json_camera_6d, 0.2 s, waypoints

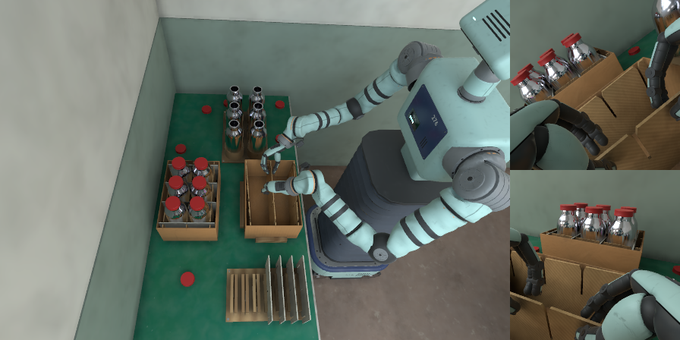R 62 5 1153, -3 96 27, -100 -1 -7, 8, tips 13 29 105, 20 49 105, 5 50 105. L 62 80 1102, -13 33 93, 99 6 12, 16, tips 13 -25 105, 20 -54 105, 5 -53 105. Base. Camera 1086, 6 -54 -84
{"right": {"position": [0.062, 0.005, 1.153], "rotation": [0.063, 0.274, -0.960, -0.998, -0.009, -0.068], "gripper": 0.008, "thumb": [0.013, 0.029, 0.105], "index": [0.020, 0.049, 0.105], "middle": [0.005, 0.050, 0.105]}, "left": {"position": [0.062, 0.080, 1.102], "rotation": [0.012, -0.942, 0.336, 0.991, 0.056, 0.123], "gripper": 0.016, "thumb": [0.013, -0.025, 0.105], "index": [0.020, -0.054, 0.105], "middle": [0.005, -0.053, 0.105]}, "base": [0.000, 0.000, 0.000]}

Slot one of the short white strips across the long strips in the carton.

{"right": {"position": [0.062, 0.005, 1.153], "rotation": [0.063, 0.274, -0.960, -0.998, -0.009, -0.068], "gripper": 0.008, "thumb": [0.013, 0.029, 0.105], "index": [0.020, 0.050, 0.105], "middle": [0.005, 0.050, 0.105]}, "left": {"position": [0.064, 0.070, 1.079], "rotation": [0.012, -0.942, 0.336, 0.991, 0.056, 0.123], "gripper": 0.016, "thumb": [0.013, -0.025, 0.105], "index": [0.020, -0.053, 0.105], "middle": [0.005, -0.054, 0.105]}, "base": [0.000, 0.000, 0.000]}
